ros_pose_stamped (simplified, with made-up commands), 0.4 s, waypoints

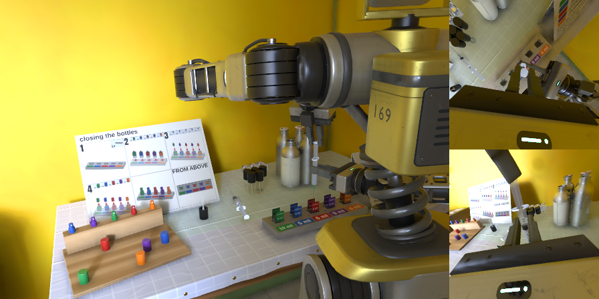R 363 14 914, 80 60 -1, 60 -80 -1, 15. L 367 18 998, 25 -23 -94, -68 -73 0, 16. Base. Camera -532 367 1293, 94 -9 -31, -11 -99 -4
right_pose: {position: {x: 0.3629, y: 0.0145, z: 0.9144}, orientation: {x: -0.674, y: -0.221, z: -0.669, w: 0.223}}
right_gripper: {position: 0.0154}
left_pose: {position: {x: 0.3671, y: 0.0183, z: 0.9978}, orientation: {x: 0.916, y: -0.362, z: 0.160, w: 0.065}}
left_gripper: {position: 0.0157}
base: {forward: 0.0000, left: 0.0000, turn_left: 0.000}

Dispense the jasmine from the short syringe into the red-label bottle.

right_pose: {position: {x: 0.3630, y: 0.0143, z: 0.9172}, orientation: {x: -0.674, y: -0.221, z: -0.669, w: 0.223}}
right_gripper: {position: 0.0000}
left_pose: {position: {x: 0.3670, y: 0.0185, z: 0.9904}, orientation: {x: 0.916, y: -0.362, z: 0.160, w: 0.065}}
left_gripper: {position: 0.0087}
base: {forward: -0.0002, left: 0.0000, turn_left: 0.000}
